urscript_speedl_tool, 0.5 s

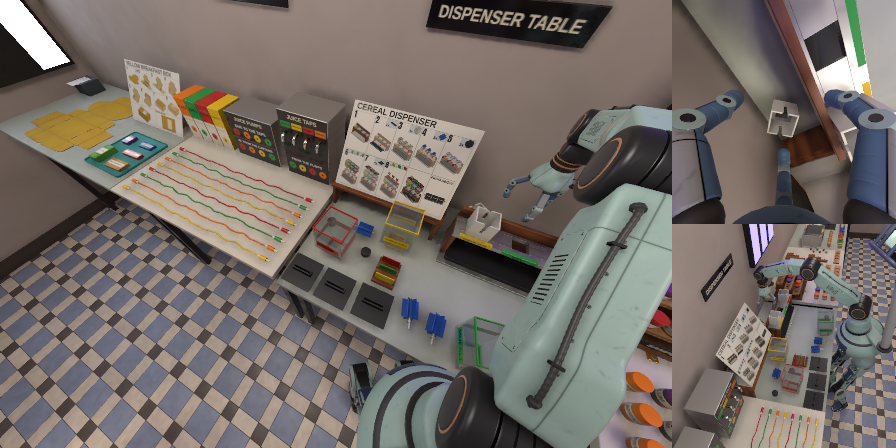R 598 538 462, 3 100 -3, -100 3 -8, 100, tips 0 -58 147, 50 29 147, -50 29 147. Base. Camera 721, 0 81 59, 100 0 0

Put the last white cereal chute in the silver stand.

speedl(in_tool([-0.154, 0.085, 0.141, -0.05, -0.05, -0.50]), a=5)
rq_move(75)
set_thumb([0.000, 0.000, 0.000])
set_index([0.000, 0.000, 0.000])
set_middle([0.000, 0.000, 0.000])
set_base([0.000, 0.000, 0.000])
